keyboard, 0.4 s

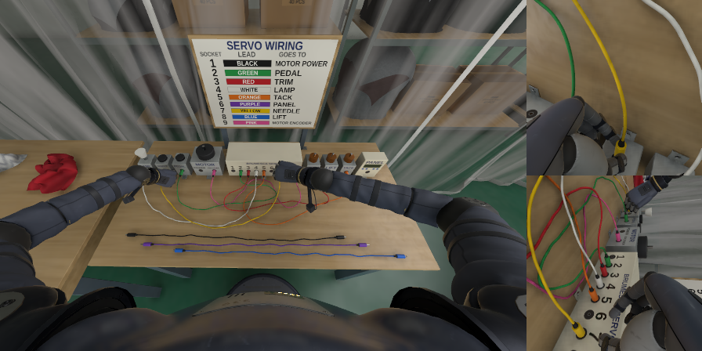R 77 590 434, 0 71 70, -100 -6 5, 11, tips 15 28 124, 15 65 126, 6 44 74, -10 40 66, -22 39 59. L -456 654 471, -50 46 73, -67 -75 2, 2, tips 14 -35 123, 16 -59 125, 7 -44 67, -10 -41 59, -22 -40 54. Base. Head 0 54. Camera 699, 0 81 58, 100 0 0

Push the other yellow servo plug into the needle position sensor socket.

L> a1 w2 x2 thumb 1 -8 -2 index 2 7 -3 middle 0 -1 -3 ring 0 -2 -3 little 1 -1 -2
